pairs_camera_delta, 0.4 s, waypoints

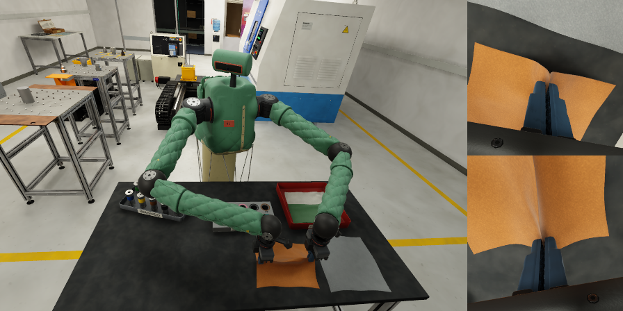R 111 426 903, -8 82 56, 8 57 -82, 2. L 322 428 926, -7 83 56, 9 56 -82, 2. Base. Camera 1747, 7 -83 -56

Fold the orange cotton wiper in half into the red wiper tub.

R: position x=+4 y=-35 z=-24 grip=-2 | L: position x=+3 y=-36 z=-24 grip=-1 | base forward=+0 left=+0 turn_left=+0.0
